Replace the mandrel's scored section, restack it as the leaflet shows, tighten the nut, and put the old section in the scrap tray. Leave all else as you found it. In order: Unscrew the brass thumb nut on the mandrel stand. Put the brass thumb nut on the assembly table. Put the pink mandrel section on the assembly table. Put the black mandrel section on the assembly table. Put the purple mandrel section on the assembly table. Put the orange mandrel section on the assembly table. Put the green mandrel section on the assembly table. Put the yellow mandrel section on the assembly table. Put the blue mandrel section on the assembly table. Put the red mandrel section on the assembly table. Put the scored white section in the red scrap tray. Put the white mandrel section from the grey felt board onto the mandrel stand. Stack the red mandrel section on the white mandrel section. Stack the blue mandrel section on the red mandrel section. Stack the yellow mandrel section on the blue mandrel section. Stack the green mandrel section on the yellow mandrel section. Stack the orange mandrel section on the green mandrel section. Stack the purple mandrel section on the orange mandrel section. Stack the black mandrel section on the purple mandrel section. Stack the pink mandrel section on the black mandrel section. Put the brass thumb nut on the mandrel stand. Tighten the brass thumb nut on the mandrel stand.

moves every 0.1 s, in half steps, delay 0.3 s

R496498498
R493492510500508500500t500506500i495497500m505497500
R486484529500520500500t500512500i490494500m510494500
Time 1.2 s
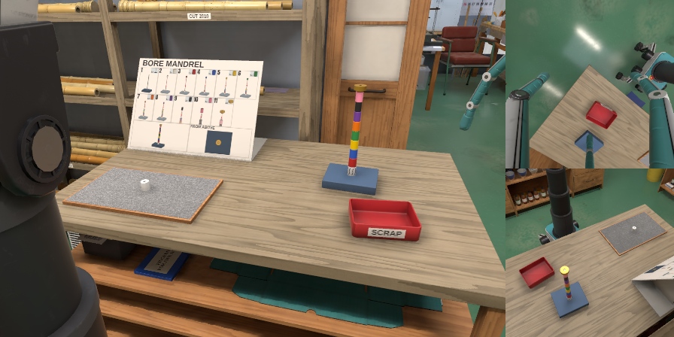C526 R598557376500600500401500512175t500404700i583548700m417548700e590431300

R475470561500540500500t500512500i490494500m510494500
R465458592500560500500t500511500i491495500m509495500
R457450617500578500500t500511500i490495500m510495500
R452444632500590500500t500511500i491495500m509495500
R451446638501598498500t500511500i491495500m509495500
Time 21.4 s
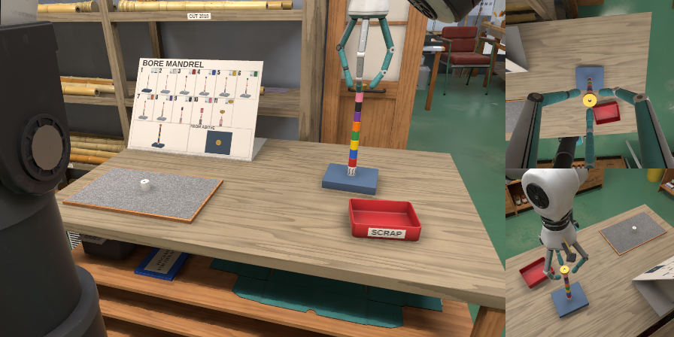C526 R561554463500600500563500422043t500472700i524514699m476514699e557499372

R496496498500490500500t500509500i493496500m507496500
R497496496500490500500t500506500i491495500m509495500
R499496497501492498500t500506500i496498500m504498500
R499496497501494498500t500501500
R496498498500490500500t500509497i490495496m509495497
R496498498500468500500t500518493i478487491m522487491e509486500
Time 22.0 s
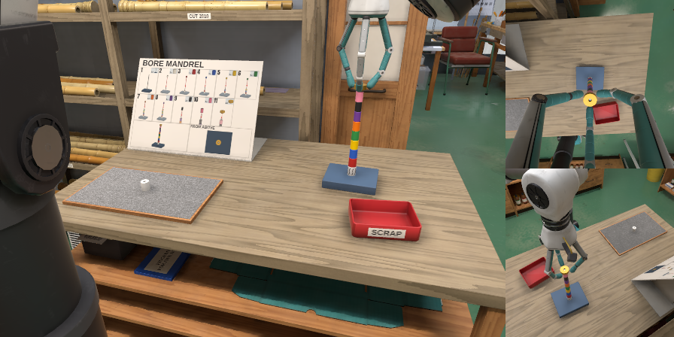C526 R561554463500600500566500424028t500479700i518510700m482510699e557498372

R497496496500440500500t500526490i468481485m533481485
R497496496500406500500t500525490i468481485m533481484
R498496495500380500500
R497496496500364500500i468483485
R499494497500358500500m533481484
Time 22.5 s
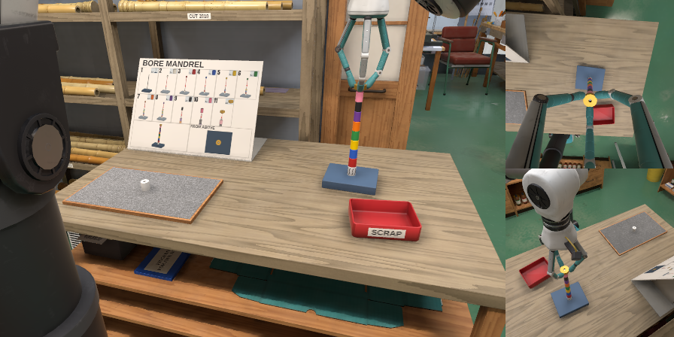C526 R561554463500600500577500436023t500483698i515509698m484509699e558497372

R499494497500356500500e521470499
R499496497500356500500
R499494497500356500500
R499494497499356502500
R501494498499356502500
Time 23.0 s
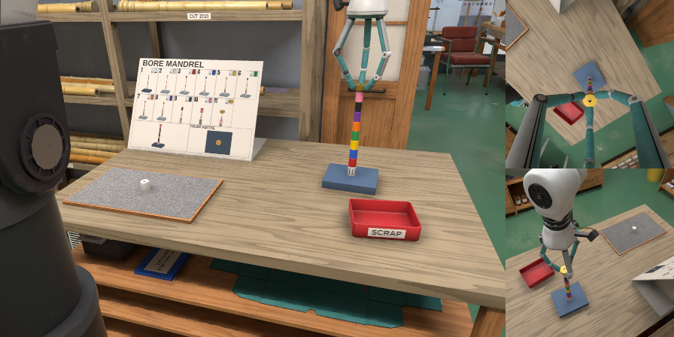C526 R561554463500600500597500523022t500483698i515508698m484509699e562493371

R501496498500356500500
R501494498500356500500e511474501
R500494500500356500500i468484485
R500494500500356500500
R500494500500356500500
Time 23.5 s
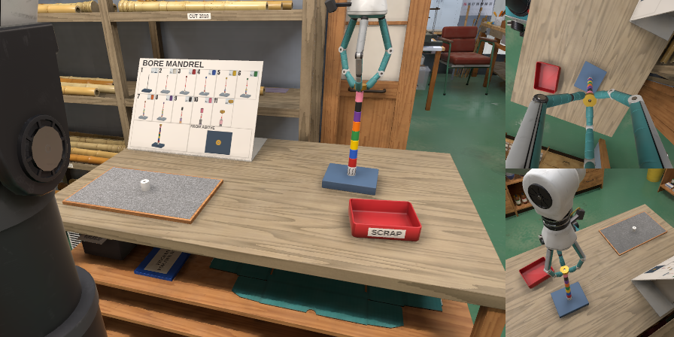C526 R561554463500600500530500595022t500483698i515508698m484509699e565488371

R500494500500356500500
R497494501500354500500
R497494501500354500500e505480504
R497494501500354500500t500524491i467485485
R497494501500356500500
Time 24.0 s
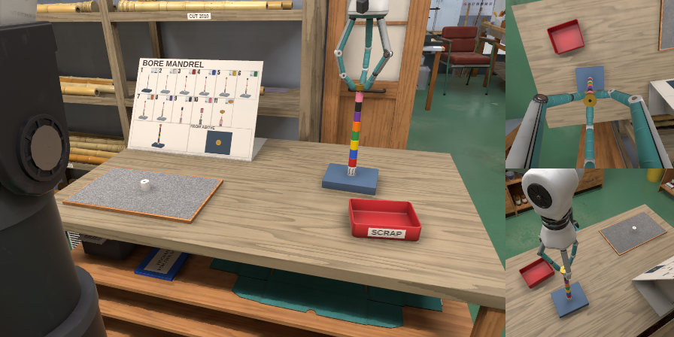C526 R561554463500600500433500575022t500484698i515508698m484509699e567484370

R496494500500356500500
R496494500500356500500
R496494500500356500500
R496494500500356500500e503482504
R494494499500358500500
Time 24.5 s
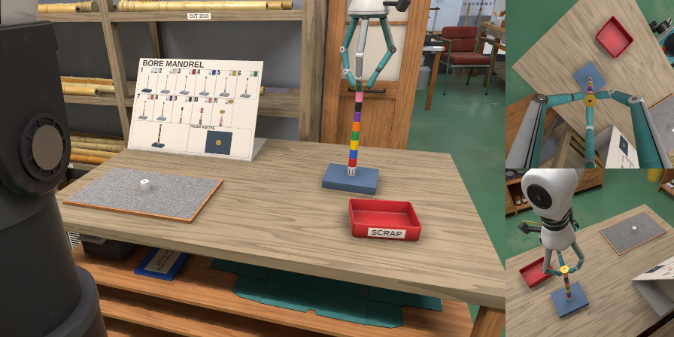C526 R562554463500600500402500481022t500484698i514509698m484509699e569480371

R495494497500372500500
R495494497500396500500
R495494497500432500500m534482484
hold
hold
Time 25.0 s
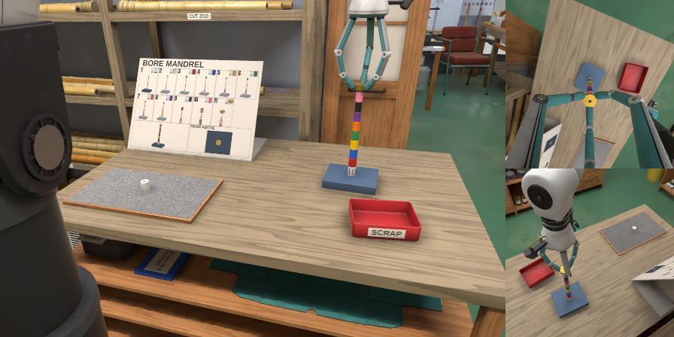C526 R562554463500600500464500407022t500484698i514509698m484509699e569477371

hold
hold
R495494496502506501500t500518494i475488490m527487489
R495496496502510501500t500506498i491496497m509495497
R495496496500512500500t500499500i500501500m499500500
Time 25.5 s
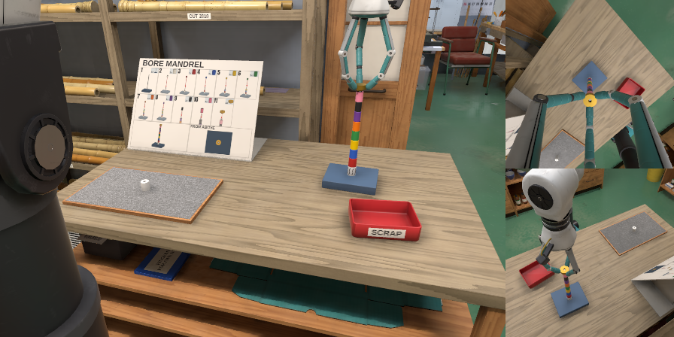C526 R562554463500600500494500400022t500484698i514509698m484509699e569477371

R495496496500520500500t500499500i500501500m499500500
R496496498500556500500t500499500i501501500m498501500
R496496498500600500500t500499500i501502500m498501500
R497496496500632500500t500494500i504504500m495502500e496506503
R497496496500646500500t500493500i505504499m495503500
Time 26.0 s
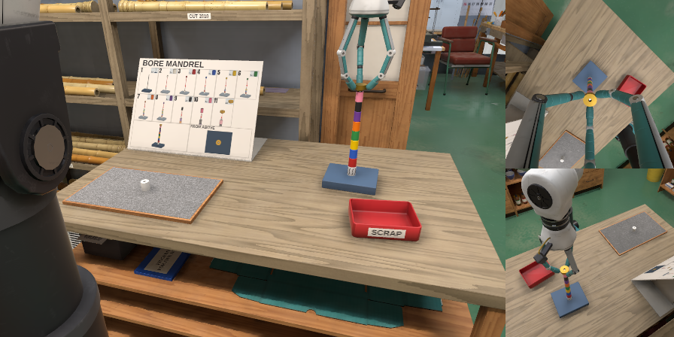C526 R561554463500600500485500401027t500481699i518510699m482510699e570477371

R499498497501650498500i505502500
R499498497500652500500t500497501
R496498498500652500500
R496496498500652500500
R496496498500652500500
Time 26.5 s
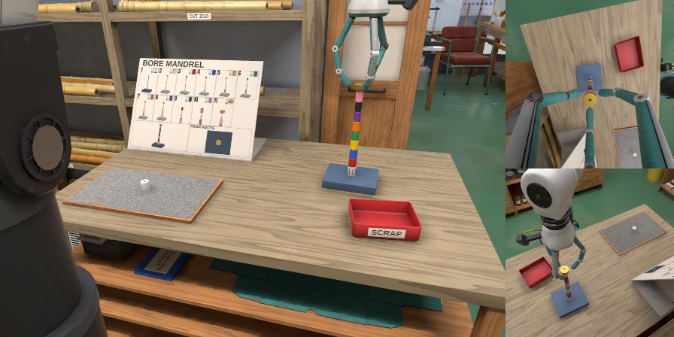C526 R561554463500600500411500454041t500474699i523514699m477514699e569479370

R497498496500652500500e491516505
R499496497500652500500
R497498496500652500500
R497498496500652500500
R496498498500650500500e489516504
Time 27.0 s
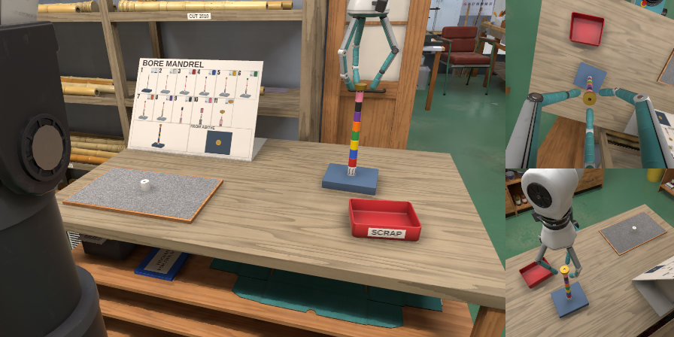C526 R561554463500600500418500557042t500472700i524514699m476514699e568483370

R497498496500650500500
R498496499500652500500
R498496499500652500500
R497496496500652500500
R497498496500652500500e487520505
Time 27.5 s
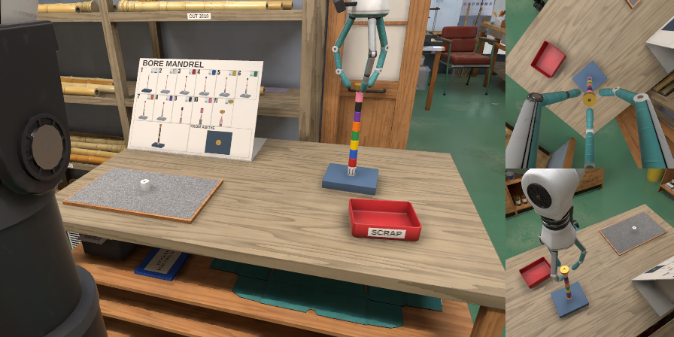C526 R561554463500600500512500599042t500472700i524514699m476514699e566486371

R497496496501652498500
R497498496500652500500
R496496498500650500500
R496498498500650500500e479524507
R498496499501648498500
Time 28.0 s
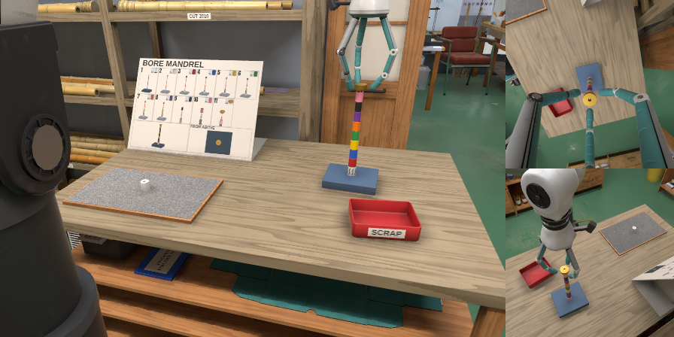C526 R561554463500600500594500535042t500472700i524514699m476514699e564491371

R496498498501632498500
R497498496500610500500
R497496496500570500500
hold
hold
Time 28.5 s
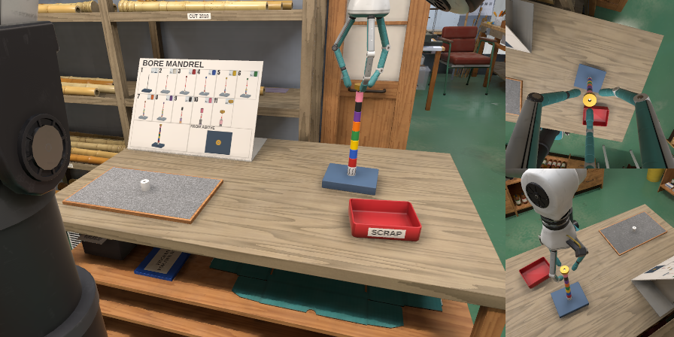C526 R561554463500600500578500438042t500472700i524514699m476514699e559496372

hold
hold
R496498498500496500500t500503500i498499500m502499500
R496498498500492500500t500508500i493496500m506496500
R496498498500490500500t500501500i499499500m501499500
Rt500508498i490494498m510494498
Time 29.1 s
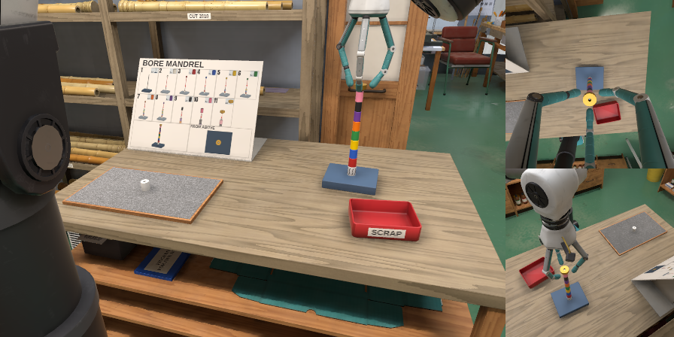C526 R561554463500600500563500422042t500472700i524514699m476514699e558498372

R498496499500494500500t500503500i499499500m501500500
R499496497500490500500t500504501i497499501m503499501
R499496497500468500500t500504499i494497499m506497499e509486500
R497496496501440498500t500514495i481489493m520489493
R497496496501406498500t500524490i470482486m531483486
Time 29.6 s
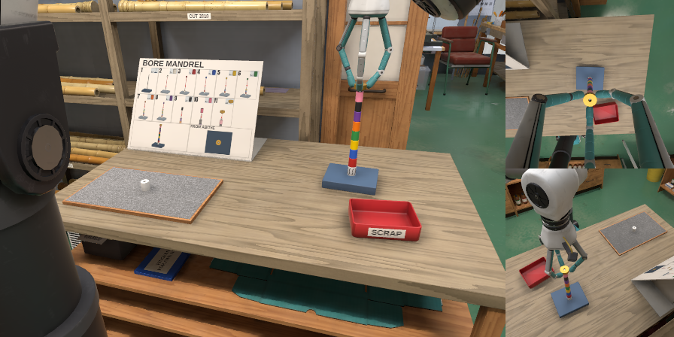C526 R561554463500600500567500425028t500480699i518510699m482510699e558498372

R497496496500380500500t500517494i479487491m524488490
R497496496500364500500t500517494i478488491m525487490
R499496497500358500500t500519492i474486488m528484487e521470499
R499496497500356500500t500522491i471484486m531482485
R499494497500356500500t500523491i469484485m532482484
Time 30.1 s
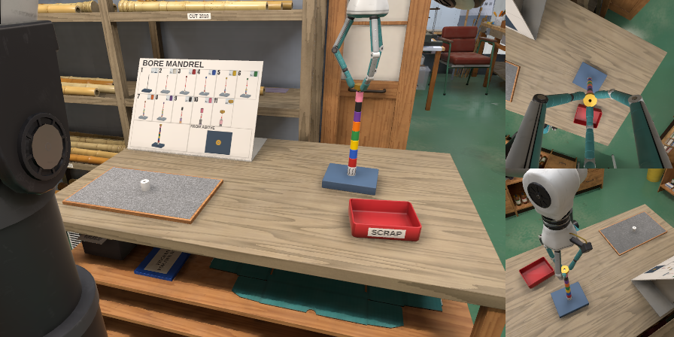C526 R561554463500600500596500472023t500483698i515508699m484509699e560495372

R499494497500356500500i470484486m533482484
R499494497500356500500i470485486
R499494497500356500500
R499494497500356500500e512474503
R500494500500354500500
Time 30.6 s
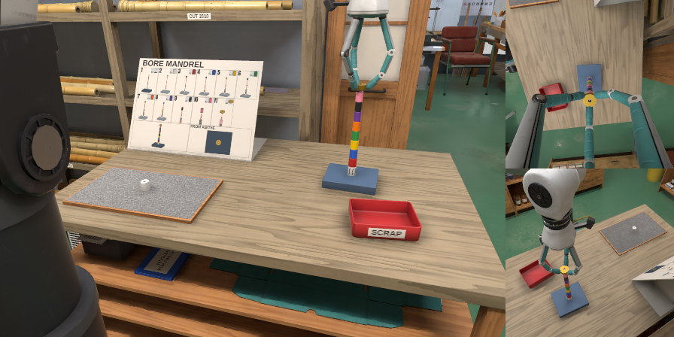C526 R561554463501600500573500568022t500483698i515508698m484508699e564490371

R500494500500354500500
R500494500500354500500
R498494499500356500500
R498494499500356500500
R497494501500356500500e504480506
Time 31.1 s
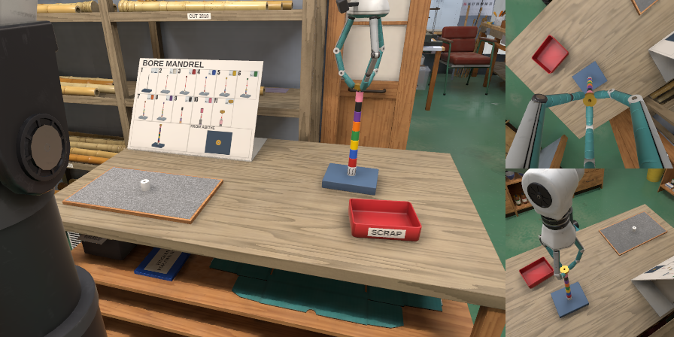C526 R561554463500600500479500598022t500483698i515508698m484509699e567486370

R497494501500354500500
R497494501500354500500
R497494501500354500500i469486486
R496494500500356500500
R496494500501356498500e505480504
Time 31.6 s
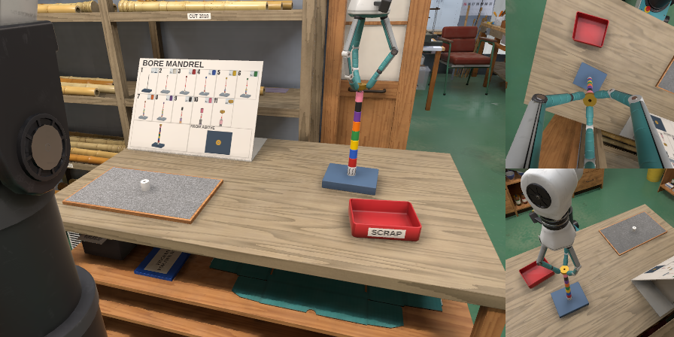C526 R561554463500600500405500532022t500483698i515508698m484509699e568482370

R496494500501356498500
R496494498500354500500
R495494497500358500500
R496494498500374500500
R495494497500396500500
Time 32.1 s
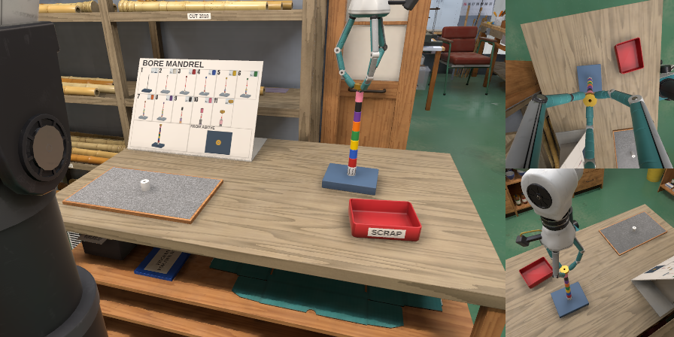C526 R562554463500600500424500435022t500483698i515509698m484509699e569479371

R495494497500432500500
hold
hold
hold
hold
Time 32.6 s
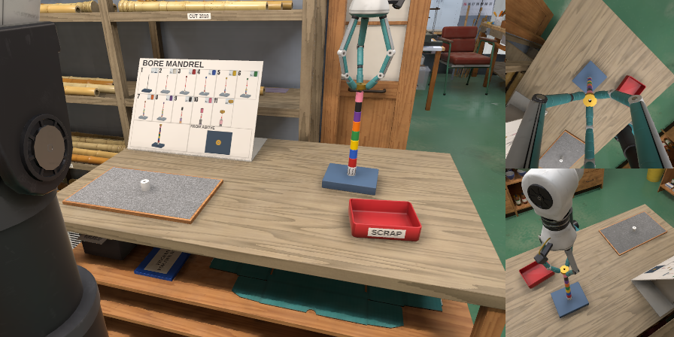C526 R561554463500600500488500401022t500483698i515508698m484509699e570477371

R495494496502504501500t500517494i476490491m525486489
R495494496502510501500t500506498i492496497m509495497
R497494496500512500500t500499500i501500500m499500500
R496494498501520498500t500499500i501501500m499500500
R496496498501554498500t500499500i500501500m498501500
R496496498501596498500t500498500i501502500m498501500e496504503
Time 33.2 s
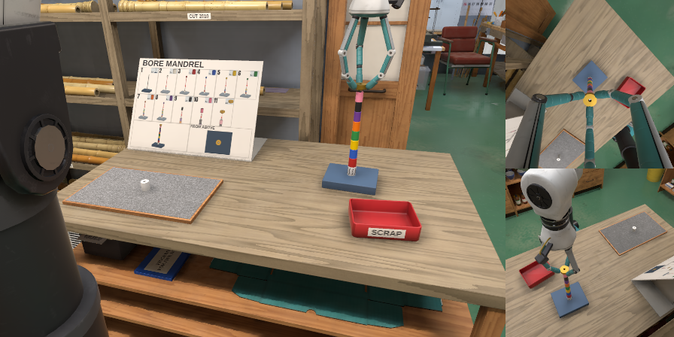C526 R561554463500600500491500400024t500482698i516508699m484509699e570477371

R497498496500630500500t500494500i504504500m495503500
R497498496500644500500t500494501i505505500m495503500
R499498497500648500500t500496501
R499498497500648500500t500498501i502501500
R497498496500648500500
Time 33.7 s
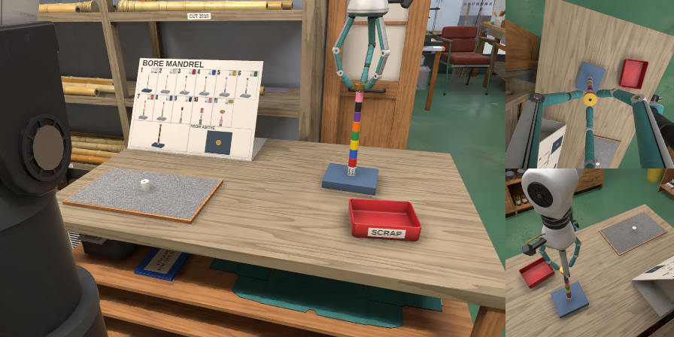C526 R561553463500600500440500420035t500476698i521512699m479512699e570477371

R496496498500648500500t500499500e492514503
R496496498500648500500t500499500
R499496497500648500500
R499498497500648500500m499501500
R497498496500648500500e493514501
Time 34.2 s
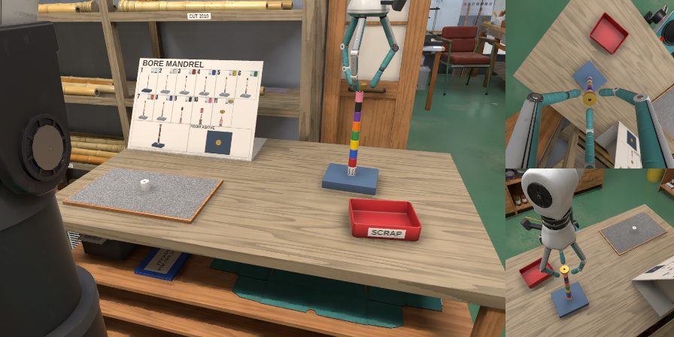C526 R561554463500600500401500513042t500473699i524514699m477513699e568481371

R496498498500648500500
R496496498500648500500
R496496498500648500500
R497498496500650500500
R499496497501650498500e489516504
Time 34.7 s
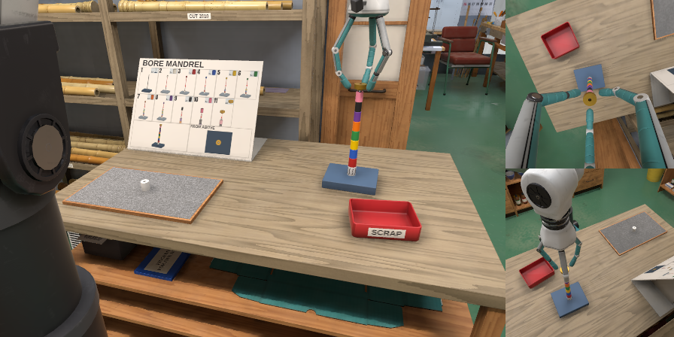C526 R561554463500600500463500593043t500473699i524514699m476514699e567484371

R497496496500648500500
R496496498500648500500
R496498498500644500500
R498498499500630500500
R497498496500606500500
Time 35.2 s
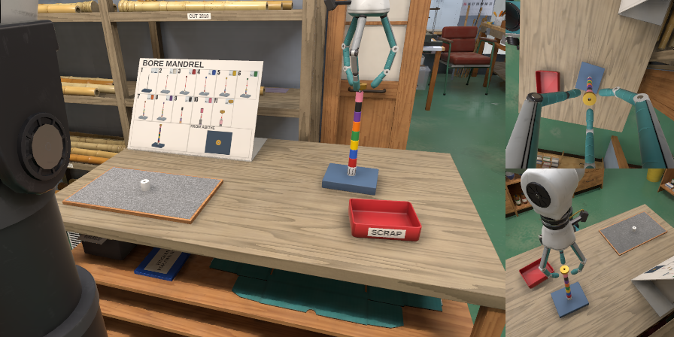C526 R561553463500600500564500577043t500473699i524514699m476514699e565488371

R497496496501568498500
R497496496501536498500e498502504
hold
hold
hold
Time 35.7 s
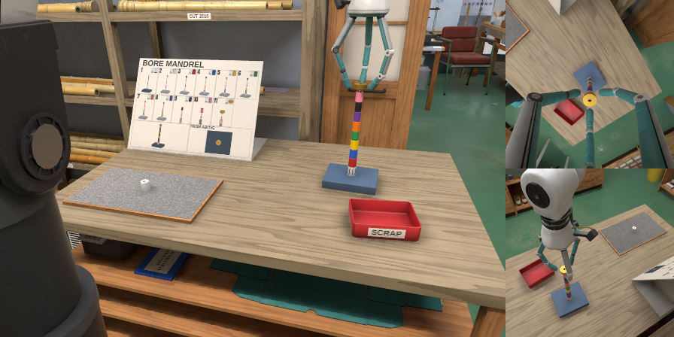C526 R561554463500600500600500510043t500473699i524514699m476514699e562492371

hold
R497498496500494500500t500505500i496498500m504498500
R497498496500490500500t500510500i491495500m509495500
R497498496500490500500t500501500i499499500m501499500
R496496498500492500500t500507498i490494497m509494497
R498496499500494500500t500517495i480488493m520488493
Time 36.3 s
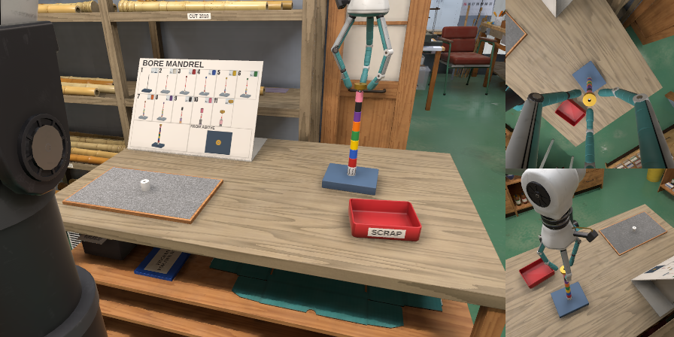C526 R561554463500600500600500508037t500476699i522513699m478513699e563492371

R496496498500490500500t500526491i469482487m531482487
R496496498500470500500t500525491i470483486m531483486
R498496499500442500500i469482486m532483486
R498496499500408500500i470481485
R499496497500382500500m533485485
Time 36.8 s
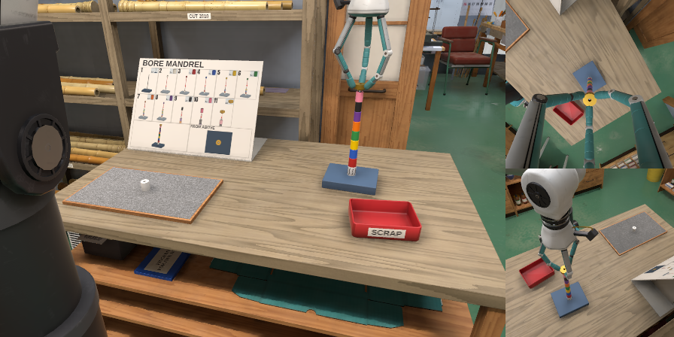C526 R561554463500600500599500515023t500482698i515509698m484508698e563492371

R499496497500366500500t500524491i471480486m534486486e513474500
R499496497500360500500
R499496497500358500500
R498496499500356500500
R496496498500356500500
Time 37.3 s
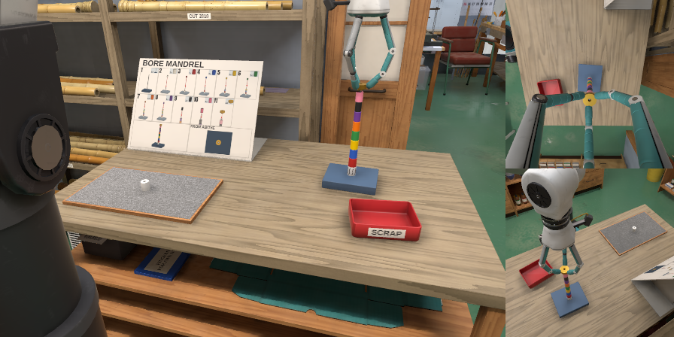C526 R561554463500600500564500576022t500482698i514509698m484507698e564489371

R496496498500356500500
R496496498500358500500e508478502
R496496498500358500500t500517494i478486490m524492491
R496496498500358500500t500519494i476484489m526490490
R496496498500358500500t500516495i479486491m523492492
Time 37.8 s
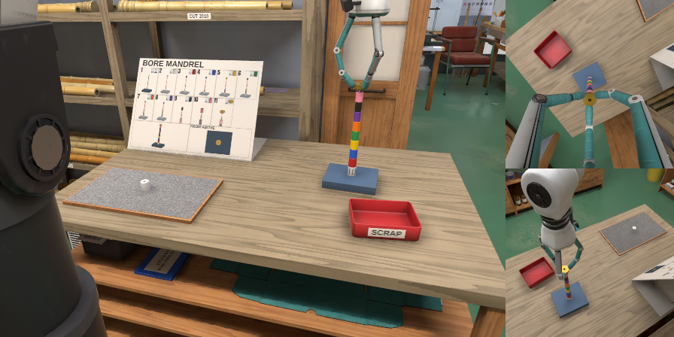C526 R561554463500600500468500595022t500482698i515509698m484508698e567485371

R496496498500358500500
R496496498500356500500t500519494i474485489m525489490
R496496498500356500500t500516495i478487491m522491492e504480506
R496496498500356500500t500517495i476486490m524490491
R496496498500358500500t500520493i473484488m527488489
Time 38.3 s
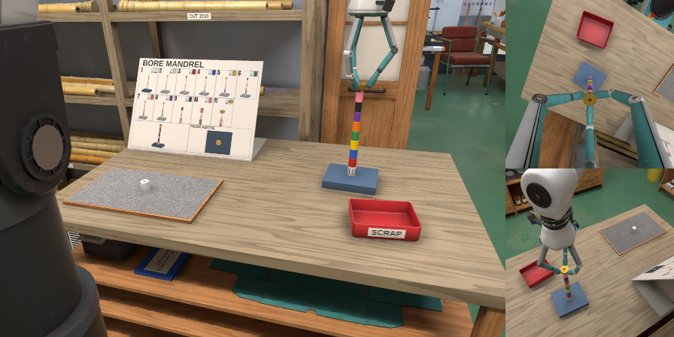C526 R561553463500600500403500523023t500482698i516508698m485509698e568481371

R497496496501358498500t500523492i469482486m530485487
R497496496501358498500t500523491i467481483m531483485
R497496496500360500500i466482484
R497496496500376500500
R499496497500398500500
